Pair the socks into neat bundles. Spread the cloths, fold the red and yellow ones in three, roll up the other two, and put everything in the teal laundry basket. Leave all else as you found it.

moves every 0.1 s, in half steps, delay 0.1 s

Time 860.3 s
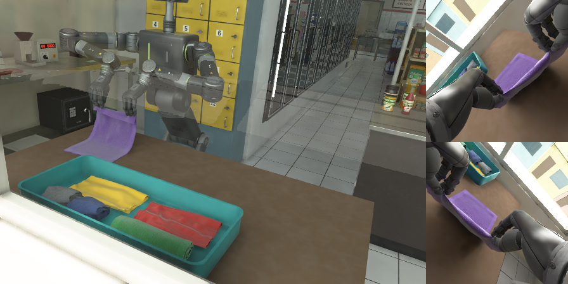C522 R381627642498600496470496405000t514539624i521554626m505552625r487547622l473549609e322563708 L418627622498600496563504578000t516462625i522447626m505449625r488453622l472451610e509588616

R518540534 L518540534505500496500
R514534529504500498500 L516534530504500498500
R511526522 L511526522503500499500
R507518514 L509520516503500499500
R503508509
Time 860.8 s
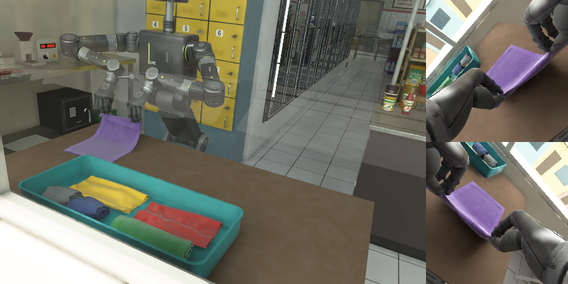C522 R384636650500600500470500405000t514539624i521554626m505552625r487547622l473549609e322570708 L422637630500600499563501578000t516462625i522448626m505449625r488453622l472451610e511594619

R502502504 L502502504
hold
hold
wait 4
R501506503503498499500 L504506505
R502516504503496499500 L506514509501498498500
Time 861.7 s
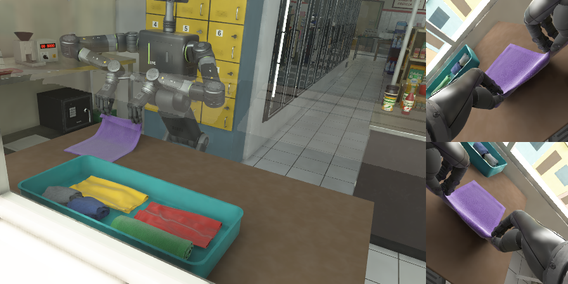C522 R385638650500600500470500405000t514539624i521554626m505552625r487547622l473549609e323571708 L422638630500600500563500578000t516462625i522448626m505449625r488453622l472451610e511595619

R504526505504496498500 L508524513504496498500
R503532507504494498500e503510499 L510530514504494498500
R504532505504494498500 L510532514504494498500
R503528502504494498500 L508530513504494498500
R503526502506494499500 L506524509504494498500
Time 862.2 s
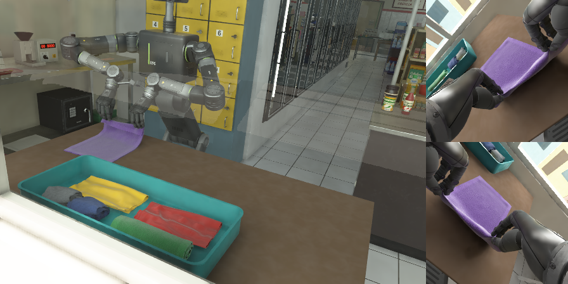C522 R386645651502600503474504403000t514539624i521554626m505552625r487547622l473549609e323573708 L424645633502600503559497580000t516462625i522448626m505449625r488453622l472451610e512599621

R502522504507494497500 L506520506507494497500e499504502
R502516501509496497500 L503514502511494495500
R498510499513498495500 L501510498514496493500
R497504493518498491500 L499506494518498491500
R497504493522498489500 L497504493523500491500
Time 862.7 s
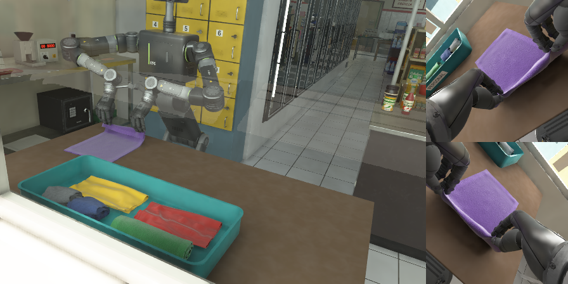C522 R386650651505599513478514403000t514539624i521554626m505552625r487547622l473549609e323575707 L425650634506599512555487582000t516462625i522448626m505449625r488453622l472451610e511600622

R497502493524500490500 L498502492524500490500
R497502491526500491500 L497502491524500490500
R495502489526500491500e508482481 L497504491524500490500
R495504489524500490500 L495504489524500490500
R495504489524500490500 L495504489524500490500
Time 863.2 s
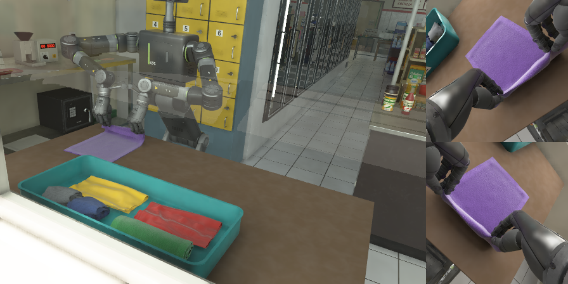C522 R385651649514593534481537409000t514539624i521554626m505552625r487547622l473549609e325571704 L424651633515593533553464577000t516462625i522448626m505449625r488453622l472451610e509599620

R495506489524500490500 L496504488524500490500
R495508487524500490500 L495506487526500491500
R493510486524500490500 L493510486526500491500
R491514482524500490500 L492514483524500490500t504461479
R492516480523500491500 L492516480523500491500
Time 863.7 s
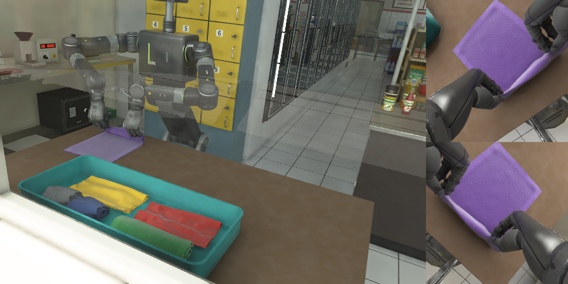C522 R384653646523581554486557419000t514539624i521554626m505552625r487547622l473549609e328572699 L423653630523581553548443566000t516462625i522448626m505449625r488453622l472451610e504598620

R492516480523500491500 L493518478521500490500
R490516479519500493500 L493518478518500491500
R491516482511500495500 L493514481511500495500
R493512486 L494512484e485496497
R495508489 L496508488
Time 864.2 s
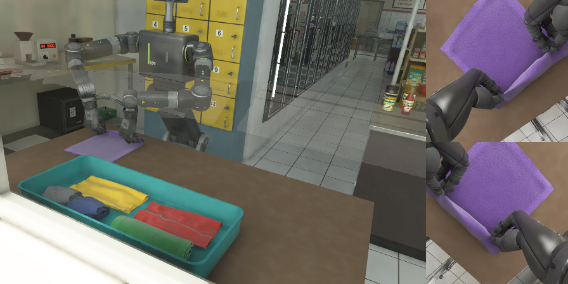C522 R382658641528570566490570430000t514539624i521554626m505552625r487547622l473549609e334578692 L421657624528570565544430556000t516462625i522448626m505449625r488453622l472451610e497600620

R496504492 L497506491
R498502496
L500500500
hold
hold
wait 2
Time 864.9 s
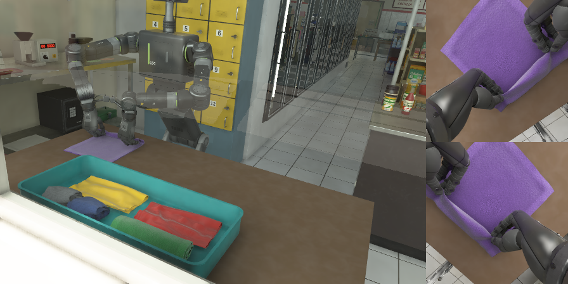C522 R381659639528570565490570429000t514539624i521554626m505552625r487547622l473549609e335579691 L420659623528571565544430557000t516462625i522448626m505449625r488453622l472451610e495599619

R498498503
hold
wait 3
R498498496 L499498494
R495498489 L495500489
R495500487499500502500 L495500487
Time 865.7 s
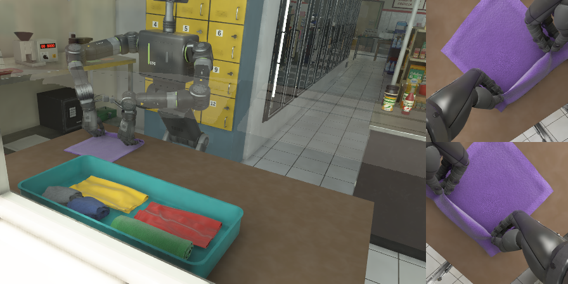C522 R381659639528570565490570429000t514539624i521554626m505552625r487547622l473549609e335579691 L420659622528571565544430557000t516462625i522448626m505449625r488453622l472451610e495599619

R496500488e511496488 L496500488
R497500493 L497498493
hold
hold
hold
hold
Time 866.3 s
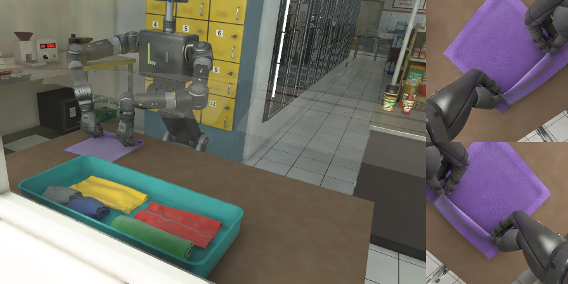C522 R380659637528571565489570429000t514539624i521554626m505552625r487547622l473549609e337579689 L419659620528571565544430557000t516462625i522448626m505449625r488453622l472451610e493599619

R500496500t506535482i498478490l500501500 L500498500t504461480
R501494498t504524489i499487494m499497497r500506500l498506501 L501496498t502473487i498513494m500503497r499494501l499495500
R501492498497498501500t502501498i500507500m499510500r500513501l498515501 L499492497497500501500t500496497i499495499m499490500r499484501l498486501
R498490499494498501500t501485500i499515500m499514500r499521500l499520500 L499492497496500502500t499514499i499484500m499483500r500481500l499480500
R498490499493500503500t500480501i499516500m500514500r501515500 L498490499493500503500t499518500i499483500r500481500
R499490497492500504500i500512499m500511501r501508499 L497490498492500504500t500518501i499485499m500487500r501489499l501492499
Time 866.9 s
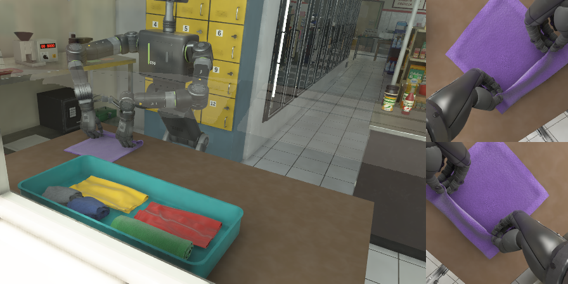C522 R379658636527572564489568428007t516539623i521560626m504560625r487560622l471562610e337578689 L419658619528572564545431558006t515462623i521442626m504440625r487439622l471438610e493598619

R499490497491500503500t500493500i500504499m500506500r501505499l501506500 L498488496491500503500t500507500i500494499m500494500l501494499
R498488496491500503500l501504500 L498486496489500505500t500501500
R498484496487500505500 L498484496487500505500i500501500l501497500
R499480497483500508500 L499480497483500508500
R500476500479500510500 L500476500479500510500
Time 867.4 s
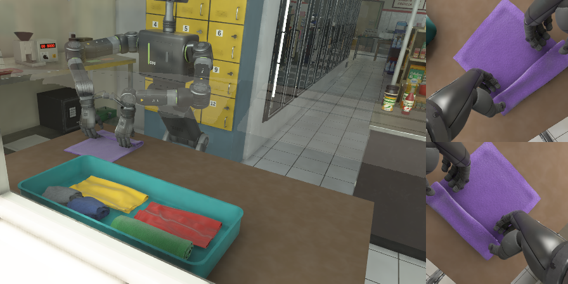C522 R379656634524578557487561422033t515523624i521571625m504571625r488571621l472573610e334575691 L418656617525578557547439564034t515478624i521429625m504429625r488429621l472427609e496597618

R502472501476500510500 L502472501476500510500
R501468506471500511500 L503470507473500511500
R504470512469500513500e479472524 L505470511469500513500
R507472519467500514500e477474528 L507472519467500514500
R511478527467500514500 L511476527466500515500
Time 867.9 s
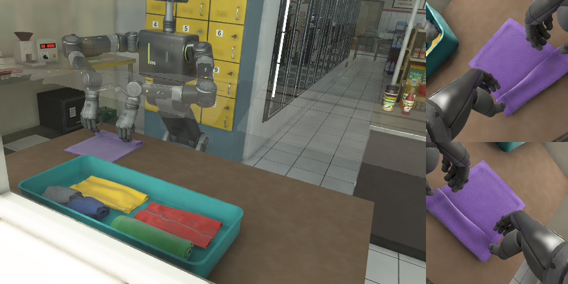C522 R379650634515591537481540410033t515523624i521571625m504571625r488571621l472574609e329569697 L418649617516591537552460575034t515478624i521429625m504429625r488428621l472427609e503595618

R516482537466500515500 L514482536464500514500
R518486541466500515500 L518486541464500514500
R519494544467500514500 L519494544467500514500e521510512
R518498541467500514500 L517498543469500513500
R515500534467500514500 L514500536469500513500
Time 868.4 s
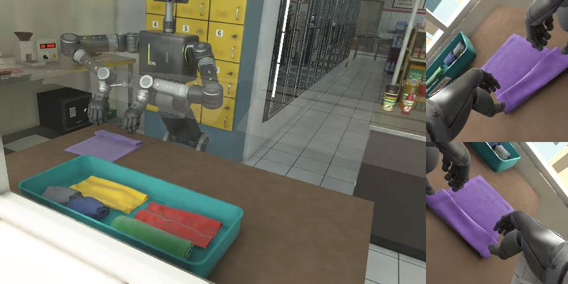C522 R382646642502600507478508403033t515523624i521571625m504571625r488571621l472574609e324569705 L421646625503600507555493583034t515478624i521429625m504429625r488428621l472427609e510597620

R511504529469500513500 L513504531469500513500
R510502521474500509500 L510502521473500511500
R508502513480500508500 L507502514480500508500
R504502508489500505500 L503502507489500505500
hold
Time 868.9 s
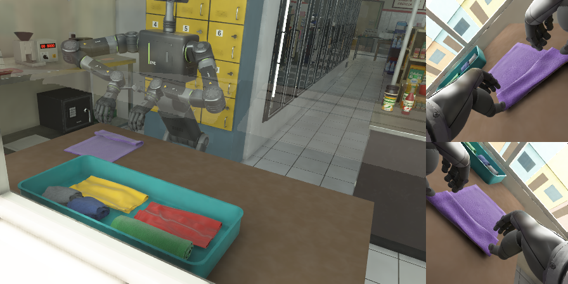C522 R385647647492598482479481404033t515523624i521571625m504571625r488571621l472574609e324578708 L423646630492598482555519582034t515478624i521429625m504429625r488428621l472427609e512603623

hold
R500498500
hold
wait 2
R501500498 L500500500
hold
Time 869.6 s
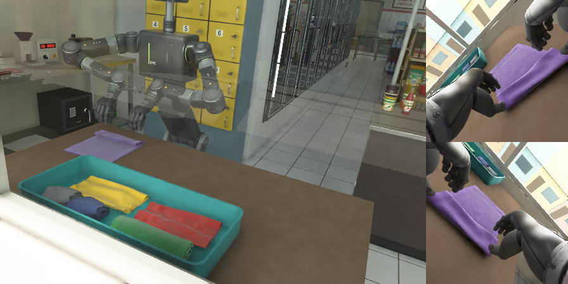C522 R385647648491598481479480404034t515523624i521571625m504571625r488571621l472574609e324579708 L423647631492598481555521581034t515478624i521429625m504429625r488428621l472427609e512603624

hold
L502498501
hold
R501500503498500499500i500499500r500498500l500498500 L501500503t500499500r500502500l500502500
R505506503501500496500t500507499i500496499m500498499e500500500 L497506505503500502500t501492499i500503500m500501500
R508514506502502489500t500501500i500498500m500498500r500499500e503504499 L496512507509498504500t500498500i500501500m500502500
R509518504505504486500t500504500i500497500m500499500e499510504 L494518506513496506500t500495499i500502500
R508522503503504488500t501512498i500493499m500497500e499516509 L496522507510496507500t501489497i500506498m500504499
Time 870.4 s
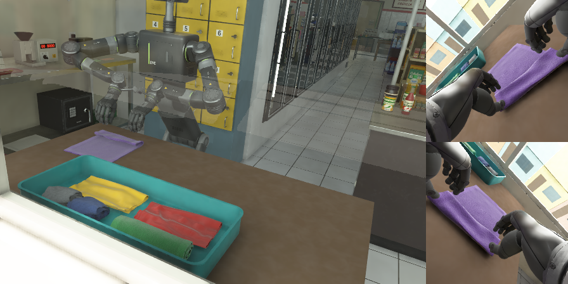C522 R386649648495598482478481404028t515526623i521568625m504570625r488569621l472572609e324580708 L423648631490598484554519582028t516473624i521431625m504429625r488430621l472428609e512604624

R506524502500502490500t500501500i500499500m500500501e500518510 L497524505508498506500t500502500i501500500m500501500
R502526501t500496501i500503500 L499524502504498505500
R500524500497500498500 L501524498498500503500i500497501
R500518500 L500520500
R499512497497500501500 L498512499497500501500
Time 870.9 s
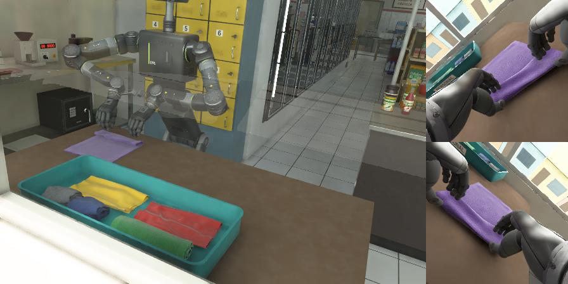C522 R387655648501598482475483405026t515527624i521568625m504569626r488570621l472572609e324584710 L422654632486598489551516584027t515473624i522432625m504432625r488430621l472428609e514607626

R499508497 L498506499
hold
hold
hold
R501500503 L502502501
R501504503 L500506500499500502500e499498497
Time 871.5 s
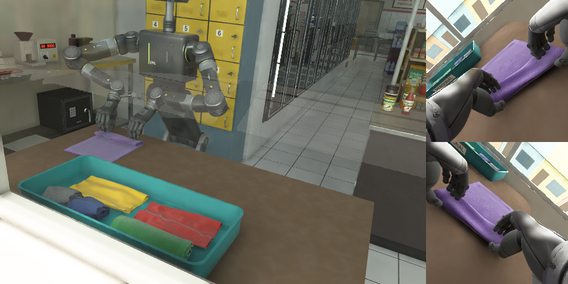C522 R387657647501598481475482405029t515525624i521569625m504569626r488570621l472572609e325586710 L422657631486598488552518584029t515475624i521431625m504431625r488430621l472428609e514608627

R500510500500502500500 L500510500
R500510500 L500508500
R500510500 L501508503
R502510501 L501510503
R502510501 L499512502
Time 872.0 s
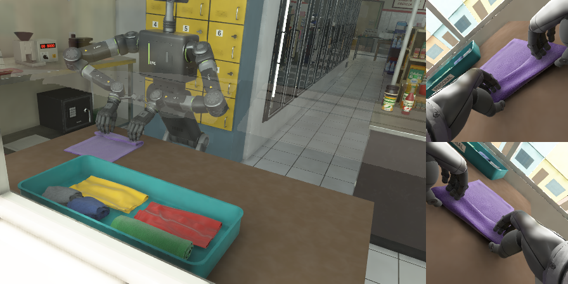C522 R387660647501598481474482405029t515525624i521569625m504569626r488570621l472572609e325588710 L422660632485598487551519584029t515475624i521431625m504431625r488430621l472428609e514608627

R502510501 L500510500
R500510500e503502495 L500510500
R499510502 L502510501
R499508502m500500499 L502508501502500501500
R500498500 L500498500500500500500
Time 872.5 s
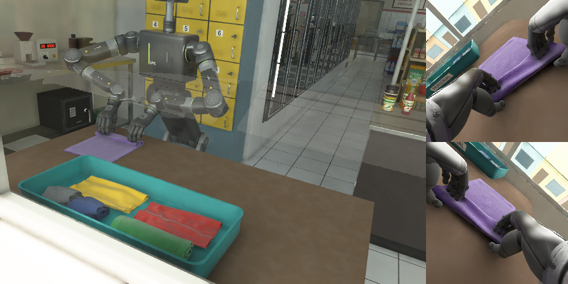C522 R387662647501598480474481405028t515526624i521569625m504569626r488570621l472572610e326589709 L421662631485598487551519584029t515475624i521431625m504431625r488431621l472428609e514609628

R500498500i500500501m500499500 Lm500500501
Rt499499500m500499500r499500501 L500498500
Lm500499501
Li500499501r499500500
hold
Rt500504500i500494499m500496500r500495500l500495500 Lt500497500i500504500m500505500r500504500l500504500
R498500499i500493499r501494500 L499500497i500507500r500505500l500505500
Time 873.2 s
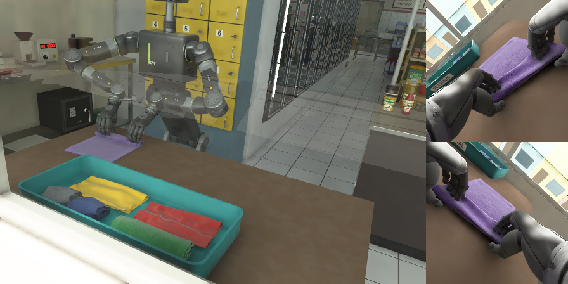C522 R387662648501598481474482405029t515525624i521569626m504569625r487570622l472572609e326589710 L422662631485598487551519584029t515475624i521431626m504431626r487430621l472428609e514609628

R498498496t500504500m500496500r501494499l500494500 L498500496t500497501m500506500l500505500
R499498494t500504500i500496500m500495500r500494499l500494500 L498500496503500499500t500497501i500506500m500506500r500505500l500505500
R499498494t500504500i500496500r500494500l501494500 L498500496t500496500i500507499m500506499r500505500l500505500
R499500494t500504500i500496500m500496500l501494500 L498500496t500495500i500507500m500506500r500505500l500505500
R499500494t500504500i500496500m500495500r500495500l500494500 L498500496t500494500i500506500m500506500r500505500l500505500
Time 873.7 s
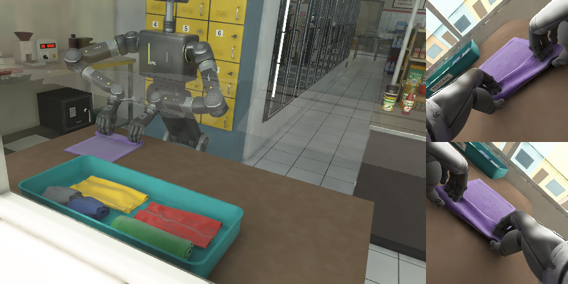C522 R387662647501598481474482405017t515530624i521561625m504563625r487562621l472563610e326589709 L421662631485598488551518584018t515471625i521438626m504438626r487437621l472435609e514609628

R499498494t500504500i500496500r500494500l500494500 L496500495i500507500m500505500r500505500l500505500
R499498494t500504500i500496500m500495500r500495500l500494500 L496502495t499493499i500508499m500506499r500505500l500505500
R499500494t500505500i500496500m500495500r500494500l500494500 L496502495t499492499i500508498m500506499r500505500l500506500
R497500493t500505500i500495500m500495500r500494500l500494499 L499502494i500506498m500506499r500505500l500506500
R497500493t500506500i500495500m500495500r500494500 L498502496i500503499m500505500r500505500l501506500
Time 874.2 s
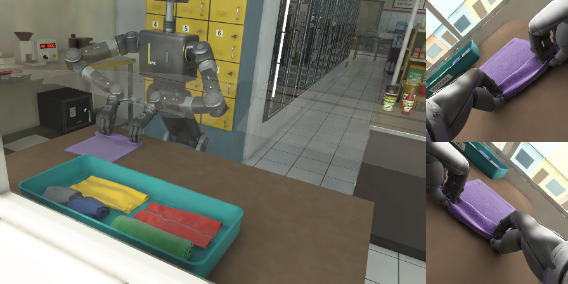C522 R386662645501598481474482405005t515535625i521555625m504556625r487553622l472553610e326588709 L420661629485598488551518584003t516466625i521448626m504446625r487445622l472444609e514608627

Rt500508499i500494499m500495500 L498502496t499498499i499502499m500505500r500505500l501505500
R499500497t500504499i500493499m500494500 Lt499492498i499504499m500501500r500505500
Rt500506498i500495498m500496499 Lt501477492i498512495m501504497
Rt501519494i499491497m500496497 Lt503465484i498518492m501507495
Rt502534487i498486494m501493495 Lt504460480i498522490m501509495
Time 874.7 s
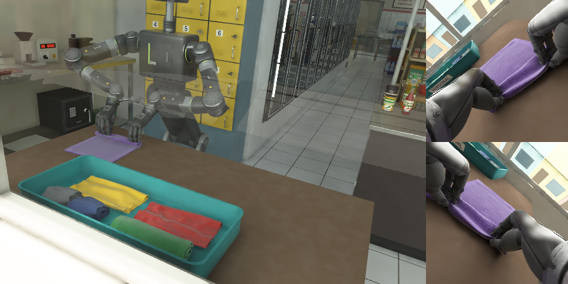C522 R386662644501598481474482405002t516533626i521550626m504551627r488547622l472549609e326588708 L419661628485598488551518584000t516464625i521449626m504450625r487452622l473451609e513608627

Rt504545478i497480490m501490494
hold
Li497522489m501510495
hold
hold
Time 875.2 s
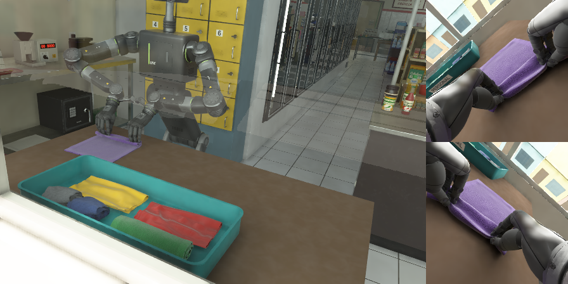C522 R386662644501598481474482405000t516538626i522552626m504550625r487547622l472549609e326588708 L419661628485598488551518584000t517462625i521449626m503450625r487453622l473451609e513608627

R500492500503500499500 L503498499503500499500t503462480i496524489m502510495
R498484499507500497500 L501490498507500497500
R497478493509500497500 L499482494511498495500
R497474491513500495500 L496476492513498495500t503461480m502510495
R498474489517500492500i496477489 L496474492516500494500
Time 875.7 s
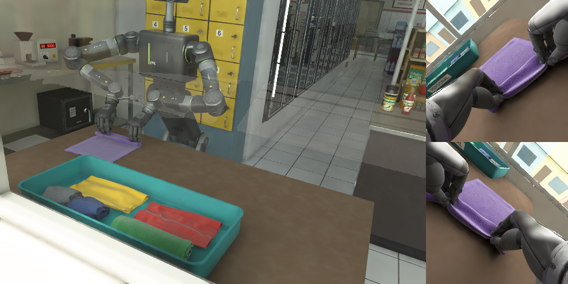C522 R386660644503599485474486405000t516538626i522552626m504550625r488547622l472549609e325585708 L420660628487599492551514585000t517461625i522449626m503451625r487453622l473451609e513607626

R495476489520500492500e497458486 L497478491520500492500i496524488
R493480486523500491500e501454481 L495482487522500489500t503461479m503510495
R492482483524500490500e505456479 L492482483524500490500
R491484477527500489500 L491484482527500489500
R491486477527500489500 L492486480527500489500
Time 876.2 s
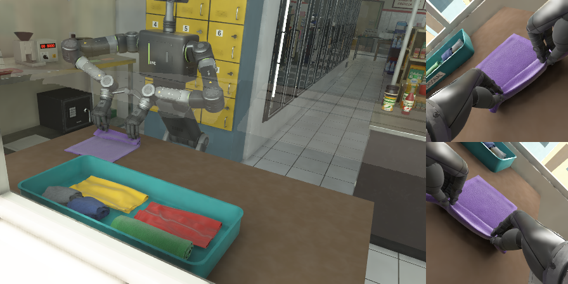C522 R384655641510599503473506404000t516538625i522552626m504550625r488547622l472549609e325575704 L418655625495599510551494586000t517460625i522448626m502452625r487453622l473451609e511601622

R490490476527500489500 L492490480527500489500e481476485
R491496477527500489500 L492494480527500489500e478478485
R490498476527500489500 L490498476527500489500
R490500476525500488500 L488500475527500489500
R488502475525500488500 L489504473527500489500
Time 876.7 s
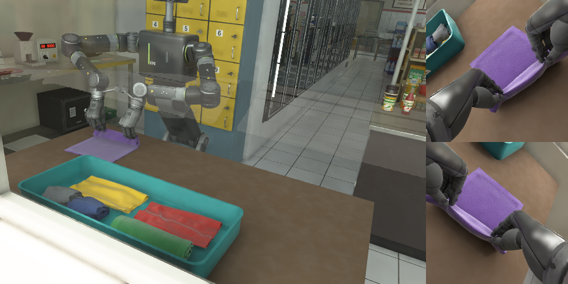C522 R382653635520594527475531408000t516538625i522552626m504550625r488547622l472549609e328568698 L416653620505594534550468581000t517460625i522447626m502453625r487453622l473451609e506596618

R489506473527500489500 L489506473525500488500
R489508473527500489500 L488506475524500490500
R490510476527500489500 L490508476524500490500
R490512479524500490500 L491512477523500491500
R492516480521500490500 L490516479521500490500
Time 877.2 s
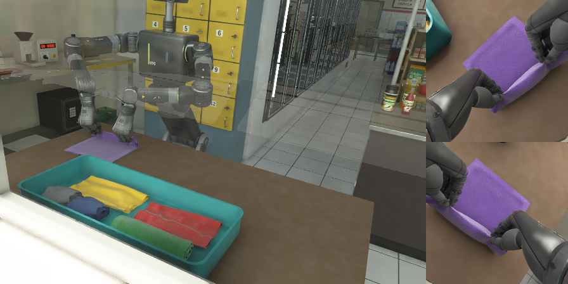C522 R379654628530583548480555419000t516538625i522552626m504549625r488547622l472549609e334572690 L413654614514583555545446571000t517459625i522447626m502453625r487453622l473451609e496595617

R492518483517500492500 L493518481518500491500
R495516487516500494500 L495518487516500494500
R497514491512500496500 L497514491512500496500
R499508494508500496500 L499508494508500496500
R499504497504500498500 L498502499
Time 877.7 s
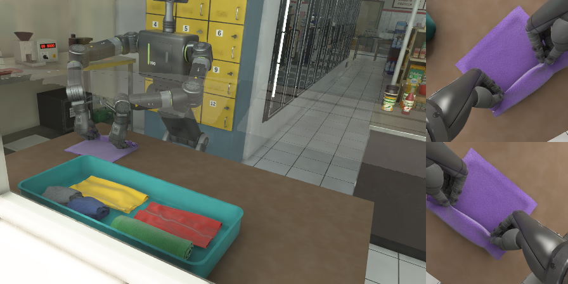C522 R377658624535571561484568429000t516538625i522552626m504549625r488547622l472549609e343579683 L412659610519571568541432560000t517459625i522447626m502453625r487453622l473451609e487596618

hold
hold
hold
hold
R498496503i497478489 L501496498t503463480m503509495l500499500
R496494502t503528487i498487494m501498498r499506500l499505501e501492498 L501492498502500501500t501475487i498515493m502503497r500494501l499495500
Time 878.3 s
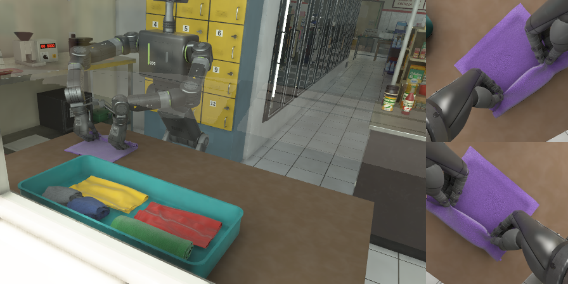C522 R377659624536570562485570430000t516538625i522552626m504549625r488547622l472549609e344580683 L411659609520570568540430559000t517459625i522447626m502453625r487453622l473451609e485596619

R497492501499500502500t500505496i499504499m500511500r500512500l498512501 L501490498500500500500t499498497i499496500m501488501r499487501l498486501
R498492499496500502500t500487499i499515500m500517501r499520500l500518501 L499492497497500501500t498516500i499486499m500482501r500480500l499479501
R498492499493500503500t500483499i499517499m500514500r500514500l501515500 L499492497493500503500t498519500i499484499m501484500r500486499l500485500
R497490498491500503500t500482501i500515499m500512501r501509499 L499490497492500504500t499518501i499486498m501486499r501492499l501493499
R499488497491500503500t500493500i500506499m500506500r501506500l501506499 L498488496491500503500t499507500i499494499m501493499r501495500l501495499
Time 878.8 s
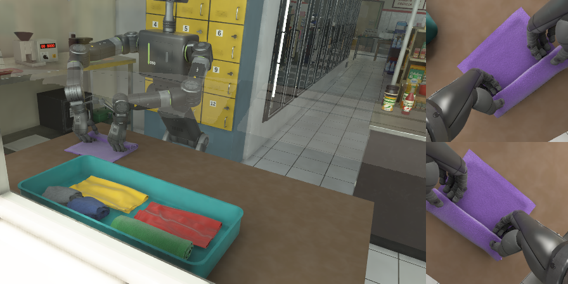C522 R376658623535572559484567428025t515527624i521567626m504566625r487566622l472568610e343578683 L411658608519572567541432561025t515473624i522432626m504435625r487434622l471431610e486596618

R499488497491500503500i500501500 L498486496491500503500t500501500i500499500m500497500
R498484496487500505500t500501500i500499500 L499484497487500505500i500501501r500497500
R499480497484500506500 L499480497483500508500
R500474500479500510500i500499500 L498476499479500510500i500501500
R499470502475500512500 L499472502475500512500
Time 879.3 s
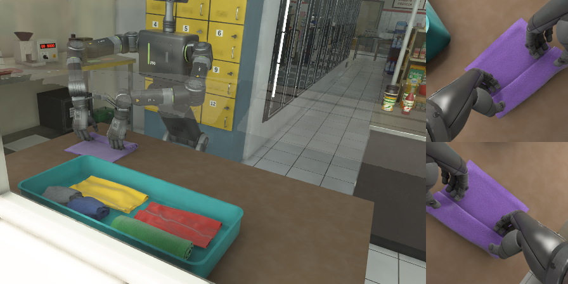C522 R376655621531580551481557420032t515523624i521570625m504571625r488571622l472572609e339574686 L411654606516580558544442568032t515476624i521430626m504430625r487430622l472427609e490594617

R501470506472500513500 L503470507472500513500e536484493
R505470511469500513500e472460527 L507468512469500513500
R508472520467500514500 L509472518467500514500
R511476527467500514500m500499500 L511478527467500514500
R514482536464500514500 L514482536466500515500
